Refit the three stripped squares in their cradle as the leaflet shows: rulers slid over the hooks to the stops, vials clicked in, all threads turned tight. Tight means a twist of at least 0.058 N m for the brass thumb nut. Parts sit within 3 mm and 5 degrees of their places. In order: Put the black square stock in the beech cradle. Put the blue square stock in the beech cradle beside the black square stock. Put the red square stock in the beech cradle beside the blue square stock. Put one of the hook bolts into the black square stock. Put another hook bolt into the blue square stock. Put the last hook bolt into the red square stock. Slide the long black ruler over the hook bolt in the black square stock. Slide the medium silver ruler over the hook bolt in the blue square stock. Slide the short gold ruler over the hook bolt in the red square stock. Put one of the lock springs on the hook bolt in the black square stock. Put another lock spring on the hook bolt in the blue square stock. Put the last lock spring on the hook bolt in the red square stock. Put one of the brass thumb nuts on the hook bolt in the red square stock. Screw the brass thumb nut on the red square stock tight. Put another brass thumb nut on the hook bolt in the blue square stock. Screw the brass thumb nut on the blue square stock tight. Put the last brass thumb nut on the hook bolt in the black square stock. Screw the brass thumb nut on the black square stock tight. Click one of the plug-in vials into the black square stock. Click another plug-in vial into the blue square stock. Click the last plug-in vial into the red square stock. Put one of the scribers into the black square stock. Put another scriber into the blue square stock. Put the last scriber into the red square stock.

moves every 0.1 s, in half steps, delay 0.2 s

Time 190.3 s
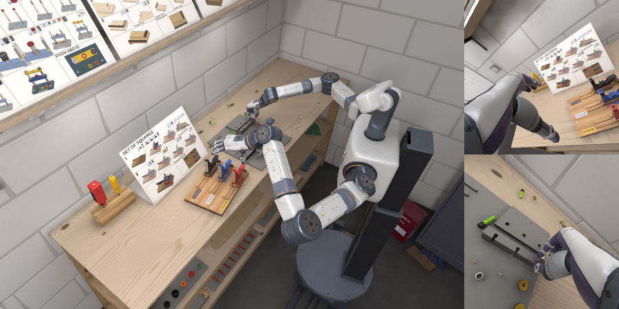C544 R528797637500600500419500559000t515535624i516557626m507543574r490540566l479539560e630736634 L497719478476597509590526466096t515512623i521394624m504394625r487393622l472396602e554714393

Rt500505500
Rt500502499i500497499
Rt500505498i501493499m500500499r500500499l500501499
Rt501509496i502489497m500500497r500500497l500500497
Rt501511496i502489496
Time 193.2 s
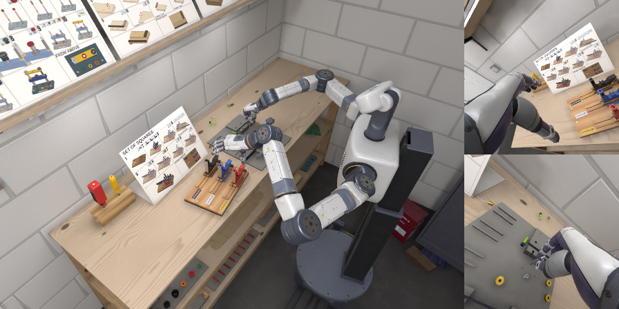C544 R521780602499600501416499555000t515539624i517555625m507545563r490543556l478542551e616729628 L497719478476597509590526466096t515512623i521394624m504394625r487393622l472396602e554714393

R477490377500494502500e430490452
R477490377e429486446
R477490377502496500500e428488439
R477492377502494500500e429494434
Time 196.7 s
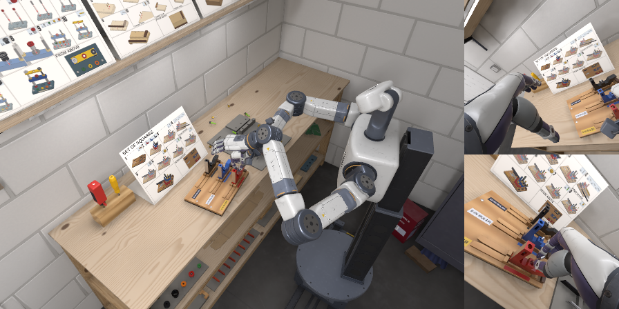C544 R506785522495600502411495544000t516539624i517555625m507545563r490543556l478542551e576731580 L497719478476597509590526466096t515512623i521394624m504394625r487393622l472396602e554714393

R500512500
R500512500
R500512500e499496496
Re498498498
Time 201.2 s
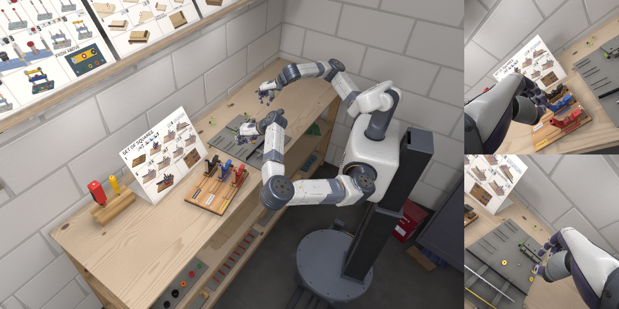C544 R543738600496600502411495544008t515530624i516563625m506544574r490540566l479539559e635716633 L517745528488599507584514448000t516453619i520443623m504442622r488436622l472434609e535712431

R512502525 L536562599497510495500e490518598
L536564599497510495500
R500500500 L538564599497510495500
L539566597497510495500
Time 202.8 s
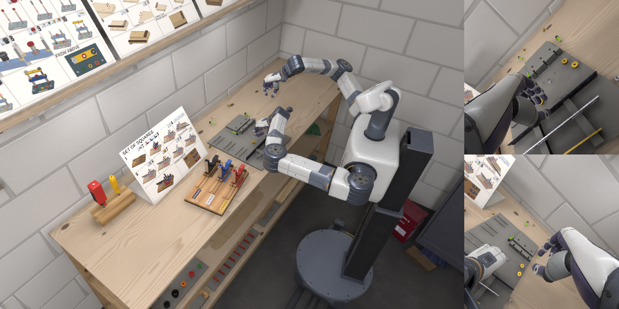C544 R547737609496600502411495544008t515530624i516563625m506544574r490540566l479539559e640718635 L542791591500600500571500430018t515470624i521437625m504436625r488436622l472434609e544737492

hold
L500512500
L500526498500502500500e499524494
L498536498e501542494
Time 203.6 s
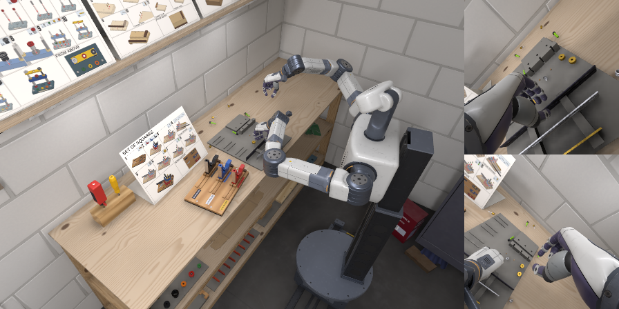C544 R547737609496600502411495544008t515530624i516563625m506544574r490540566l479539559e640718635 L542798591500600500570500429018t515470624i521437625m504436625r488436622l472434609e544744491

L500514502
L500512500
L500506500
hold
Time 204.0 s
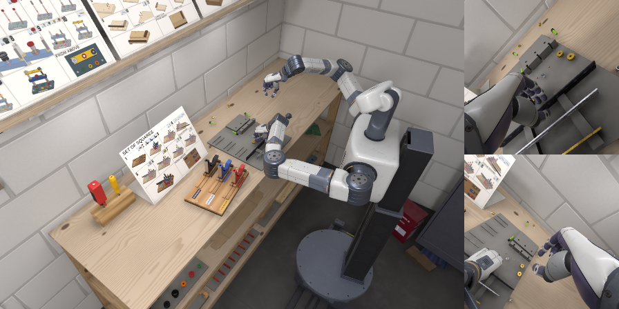C544 R547737609496600502411495544008t515530624i516563625m506544574r490540566l479539559e640718635 L542801591500600500570500429018t515470624i521437625m504436625r488436622l472434609e544746491

Lt500494500i500505500m500505500r500506500l500505500
hold
Lt500495500i500506500m500505500r500506500l500505500
Lt500495500i500506500m500505500r500506500l500505500
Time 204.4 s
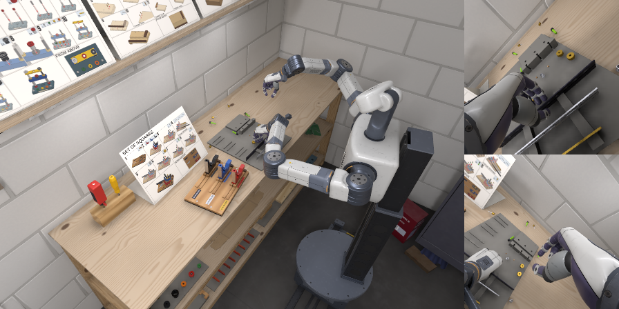C544 R547737609496600502411495544008t515530624i516563625m506544574r490540566l479539559e640718635 L542801591500600500570500429010t515465625i521440626m504440625r487440622l472438609e544746491

Lt500495500i500506500m500505500r500506500l500505500
Lt500495500i500506500m500505500r500506500l501506500
L500498500t500499499i500502499m500501499r500506499l501507500
L500494500t500494497i499505497m500500499
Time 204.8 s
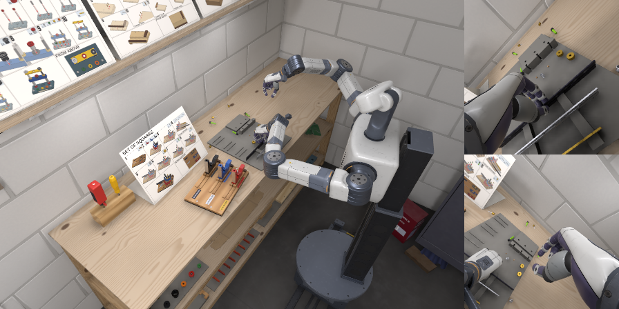C544 R547737609496600502411495544008t515530624i516563625m506544574r490540566l479539559e640718635 L542801591500600500570500429000t515461625i522445627m504446626r487448622l472444609e544746491

L500486500t501488496i499507497m500501499r500502500
L500472500t501485495i499508496m500502499
L500464500i499509496r501503499
L500472500i499511496m500503499r501505498l500501500
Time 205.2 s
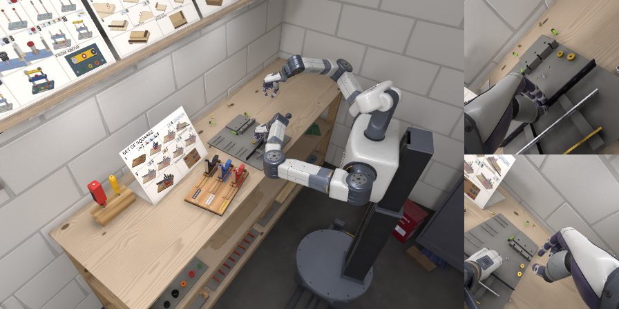C544 R547737609496600502411495544008t515530624i516563625m506544574r490540566l479539559e640718635 L542798591500600500570500429000t515459624i521446626m504447624r487450622l473449609e544745491

L500486500
hold
hold
hold
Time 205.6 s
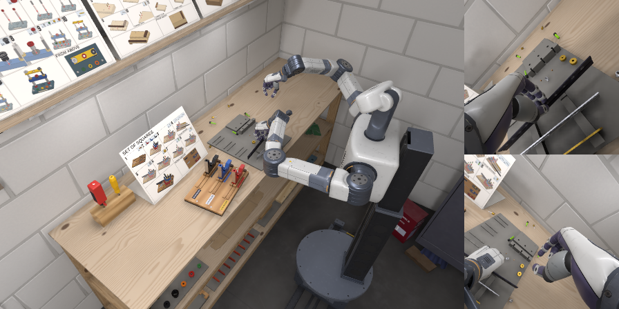C544 R547737609496600502411495544008t515530624i516563625m506544574r490540566l479539559e640718635 L542795591500600500570500429000t515459624i521446626m504448624r487452622l473450609e544743491

L500470498
L498440498
L490406490e490450490
L480396476e484440479
L458404451500498502500e474448454
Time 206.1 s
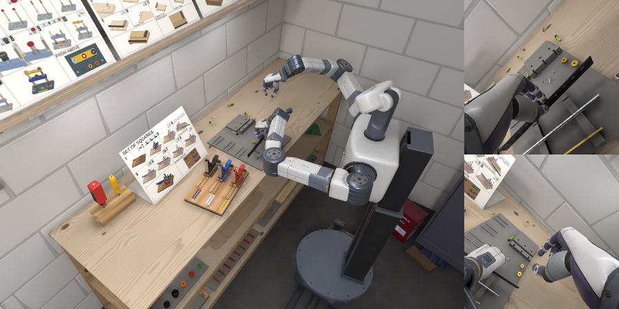C544 R547737609496600502411495544008t515530624i516563625m506544574r490540566l479539559e640718635 L541787591500600500570500429000t515459624i521446626m504448624r487452622l473450609e543738490

L438426429498498502500e468460433
L421454412496496501500e465474416
L416472407496498501500
L416482405497498504500
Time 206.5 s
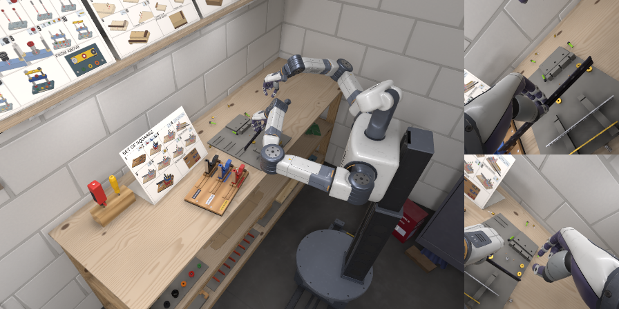C544 R547737609496600502411495544008t515530624i516563625m506544574r490540566l479539559e640718635 L533771581499600499571501430000t515459624i521446626m504448624r487452622l473450609e537730479

L416488405497498504500
L417494403495496503500e482498411
L416496405495496503500e487498416
L416496405495496503500e492500415
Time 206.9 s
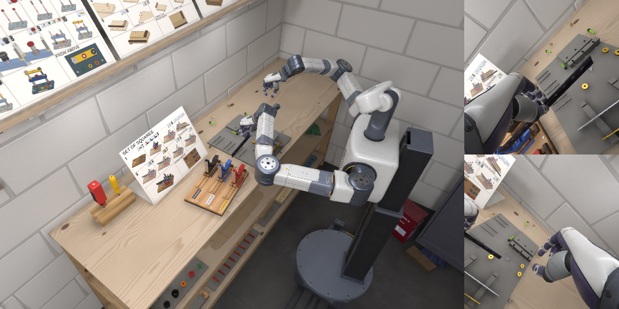C544 R547737609496600502411495544008t515530624i516563625m506544574r490540566l479539559e640718635 L516767562497600498572501431000t515459624i521446626m504448624r487452622l473450609e532730461

L414496404e497502418
Re502498500 L416496405497498504500e502500423
L417498403495498503500e504502425
L416496405495496503500e505500432
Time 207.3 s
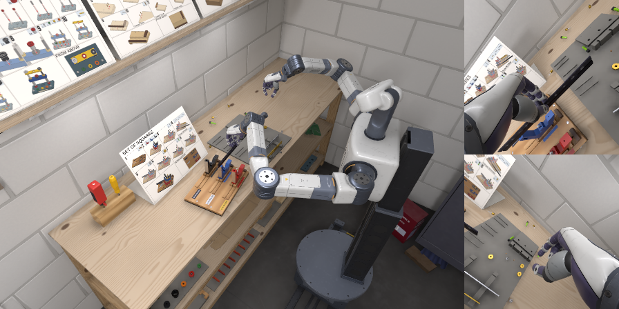C544 R547737609496600502411495544008t515530624i516563625m506544574r490540566l479539559e640718635 L500767543495600495574500432000t515459624i521446626m504448624r487452622l473450609e531730445

L417500403495496503500e508502436
L414498404497496504500
L415500402497496504500
L414498404497498504500t500488496m500501500
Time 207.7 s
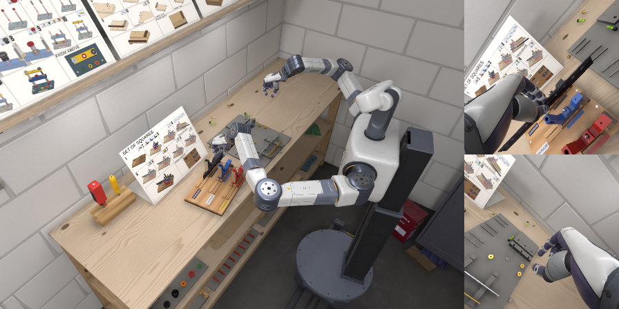C544 R547737609496600502411495544008t515530624i516563625m506544574r490540566l479539559e640718635 L484767525493599492575500434000t515459624i521446626m504448624r487452622l473450609e533730433

L416502405497498506500
L418504405497498504500e508502469
L416504405495496503500e506500477
L416508405495496503500e507500483
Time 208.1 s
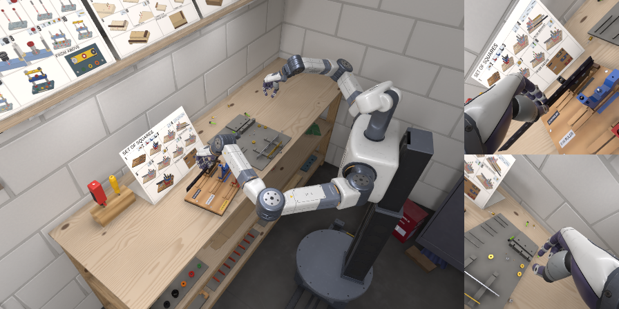C544 R547737609496600502411495544008t515530624i516563625m506544574r490540566l479539559e640718635 L467767506491599491576501435000t515460624i521446626m504448625r487452622l473450609e534732425

L418516407
L422534410497498504500
L430552419497496504500
L450578444
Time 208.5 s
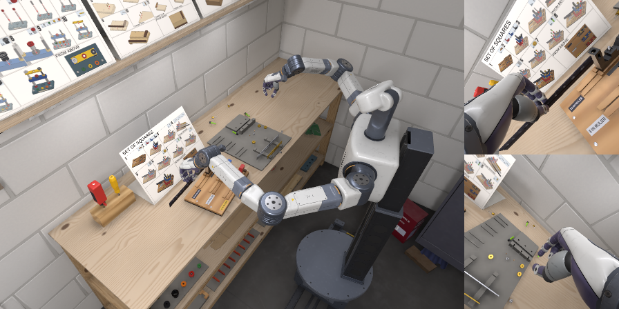C544 R547737609496600502411495544008t515530624i516563625m506544574r490540566l479539559e640717635 L451769487490599488577500437000t515460624i521446626m504448625r487452622l473450609e535733423

L473592468
L490582490498500502500
L496558497
L500530500
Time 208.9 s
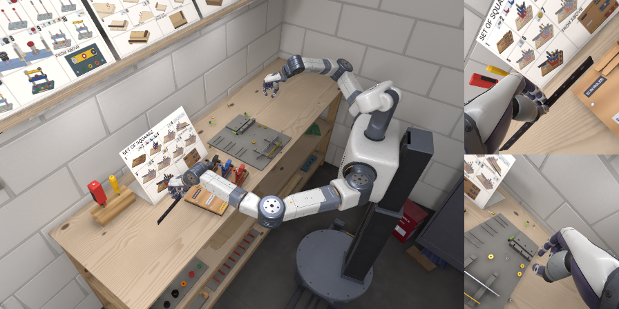C544 R547737609496600502411495544008t515530624i516563625m506544574r490540566l479539559e640717635 L442784477489599487578500438000t515460624i521446626m504448625r487452622l473450609e535740424

L502510500
hold
R500500500
hold
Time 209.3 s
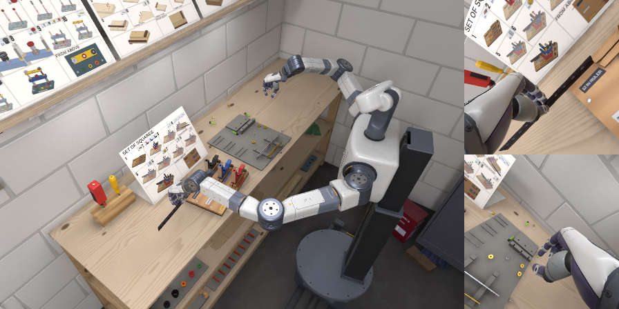C544 R547737609496600502411495544008t515530624i516563625m506544574r490540566l479539559e640717635 L442790477488598486578500438000t515460624i521446626m504448625r487452622l473450609e535742425

L502500498502500502500
L509502494e506496479
L512506492502500502500
L508506500
L503508507
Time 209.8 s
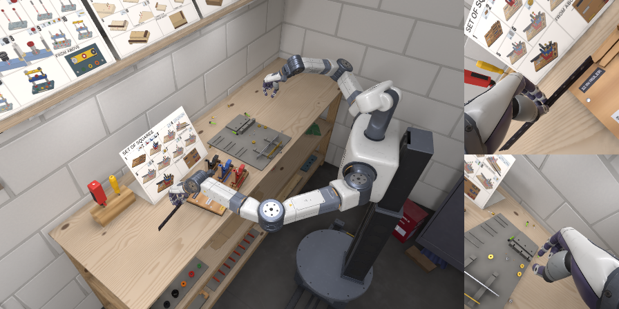C544 R547737609496600502411495544008t515530624i516563625m506544574r490540566l479539559e640717635 L443791476487598487578502438000t515460624i521446626m504448625r487452622l473450609e536742422

L500508510
L498508510
L500510512
L502508513
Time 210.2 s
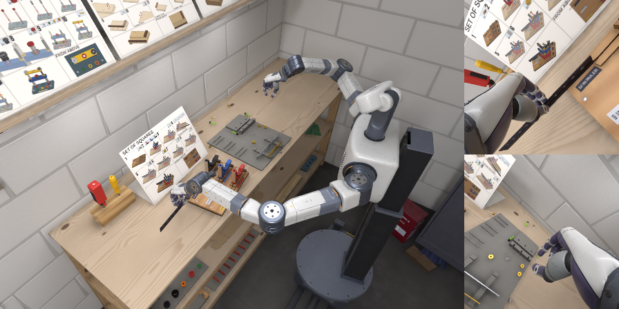C544 R547737609496600502411495545008t515530624i516563625m506544574r490540566l479539559e640717635 L443792477487598487578502438000t515460624i521446626m504448625r487452622l473450609e536743422

L502506509
L503500507t499489496m501502499
hold
hold
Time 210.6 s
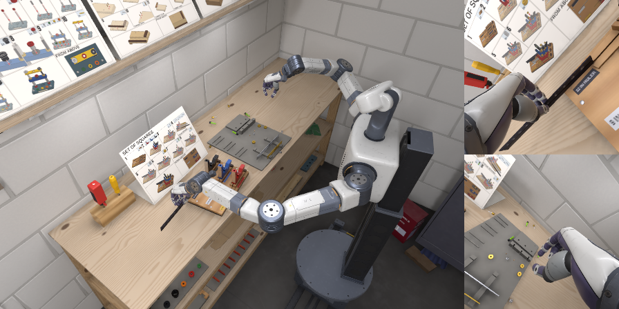C544 R547737609496600502411495544008t515530624i516563625m506544574r490540566l479539559e640717635 L443794479487598487578502438000t515460624i521446626m504448625r487452622l473450609e535743423

hold
L505504507
L509508516500500502500
L514512523500500500500
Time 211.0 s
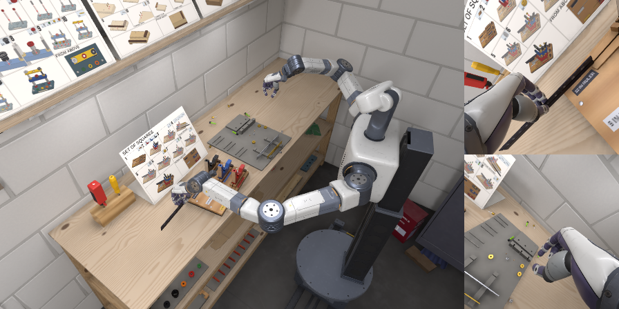C544 R547737609496600502411495544008t515530624i516563625m506544574r490540566l479539559e640717635 L444794480487598487578502438000t515460624i521446626m505448625r487452622l473450609e535743423

L513510527502500498500
L513510527505500497500
L513510527505500497500
L515508527504500499500
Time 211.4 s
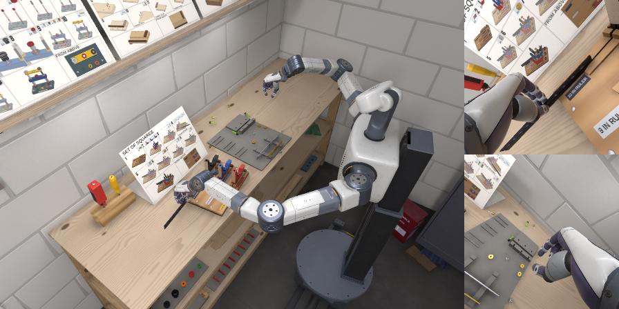C544 R547737609496600502411495544008t515530624i516563625m506544574r490540566l479539559e640717635 L446796485488599489578503438000t515460624i521446626m505448625r488452622l473450609e535744424

L516506532504500499500
L516504532504500499500
L514502531505500497500
L512500525
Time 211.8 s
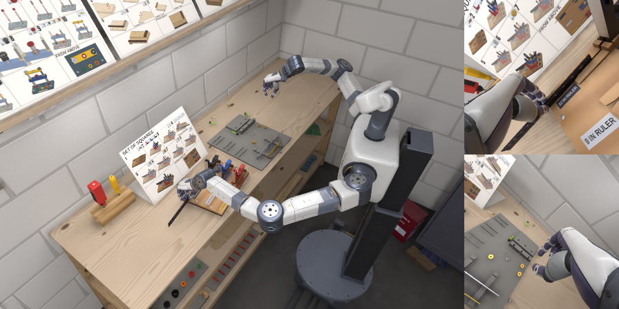C544 R547737609496600502411495544008t515530624i516563625m506544574r490540566l479539559e640717635 L449798491489599492578504438000t515460624i521446626m505448625r488452622l473450609e535746425

L509500518
L508500514
L508500512e497492504
hold
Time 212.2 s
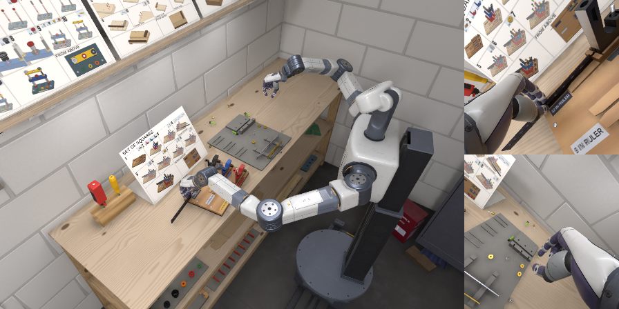C544 R547737609496600502411495544008t515530624i516563625m506544574r490540566l479539559e640717635 L451798494490599493579504438000t515460624i521446626m505448625r488452622l473450609e535746427

hold
L500498500
hold
hold
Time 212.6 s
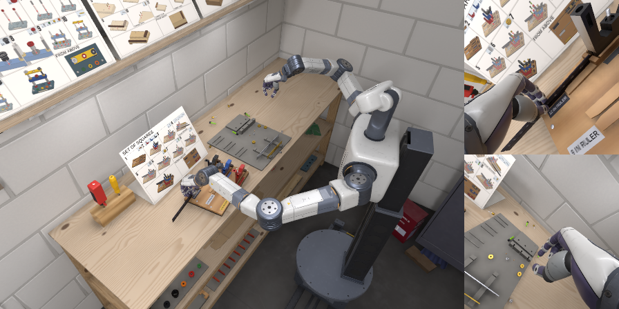C544 R547737609496600502411495544008t515530624i516563625m506544574r490540566l479539559e640717635 L452798496490599493579504438000t515460624i521446626m505448625r488452622l473450609e535745427

hold
L503500505
L504500509
L508500514
L508498514
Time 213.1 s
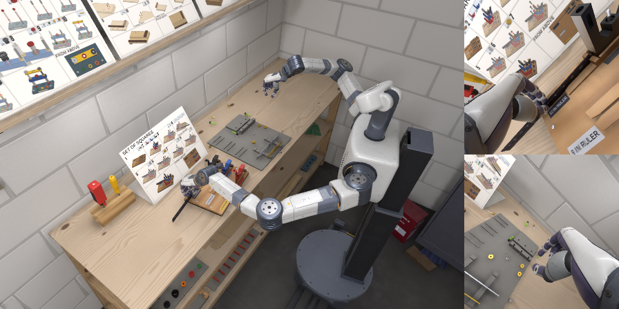C544 R547737609496600502411495544008t515530624i516563625m506544574r490540566l479539559e640717635 L452798496490599493579504438000t515460624i521446626m505448625r488452622l473450609e535745427

L508498514
L508498514t501488496i500510496
L506500511
hold
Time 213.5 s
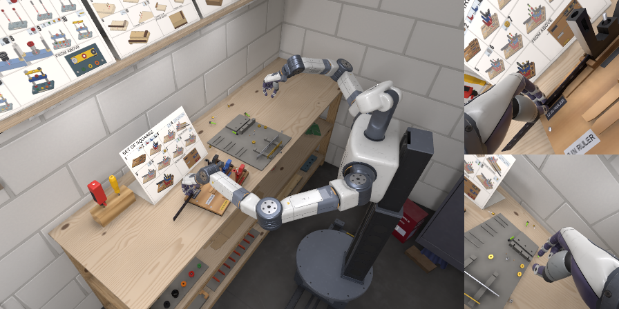C544 R546737609496600502411495544008t515530624i516563625m506544574r490540566l479539559e640717635 L453798498490599493579504438000t514460624i521446626m505448625r488453622l473450609e534745428

L505500507500502500500
hold
hold
hold
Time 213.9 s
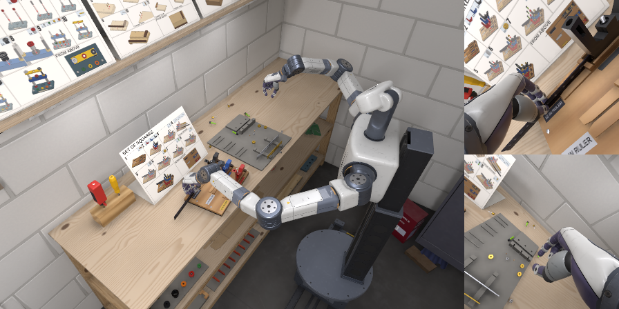C544 R547737609496600502411495544008t515530624i516563625m506544574r490540566l479539559e640717635 L453798499490599493578504438000t515460624i522446626m505448624r488453621l473450609e534745428

L499498494
L494498487
L492498480
L490500480
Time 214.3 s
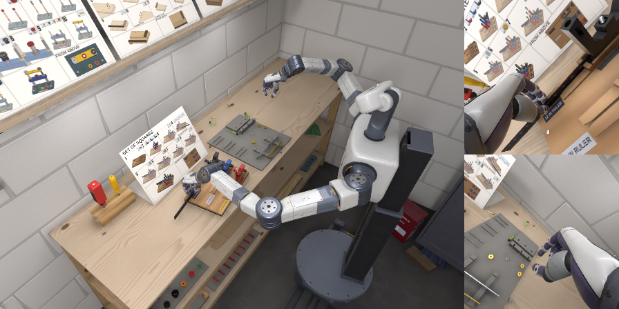C544 R547737609496600502411495544008t515530624i516563625m506544574r490540566l479539559e640717635 L453798499490599493578504438000t516460624i522446626m505448624r488453621l473450609e534745428

L494500487
hold
hold
hold
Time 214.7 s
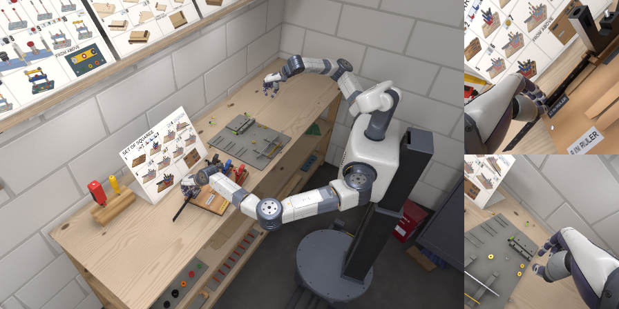C544 R547737609496600502411495544008t515530624i516563625m506544574r490540566l479539559e640717635 L452798496490599493578504438000t516460624i522446626m505448624r488453621l473450609e535745427

L498500500497500495500
L498500502495500493500
L500500508497500493500
L504500513
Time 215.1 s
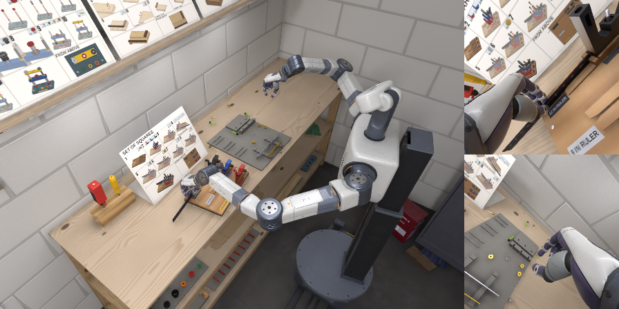C544 R547737609496600502411495544008t515530624i516563625m506544574r490540566l479539559e640717635 L452798496491599492578502438000t516460624i522446626m505448624r488453621l473450609e534745429

L507498516
L508498514
L508498514
hold
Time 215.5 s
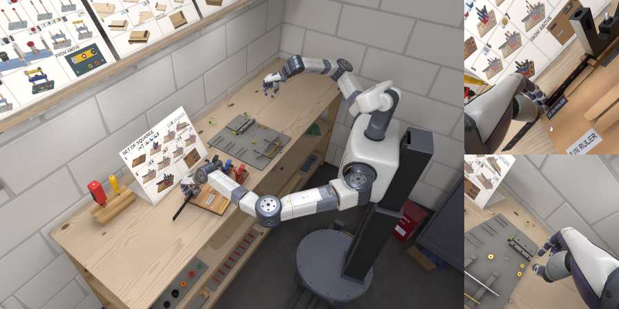C544 R547737609496600502411495544008t515530624i516563625m506544574r490540566l479539559e640717635 L452798497493599491578499438000t516460625i522446626m505448624r488453621l473450609e534745430

hold
hold
L504500509
L508500514
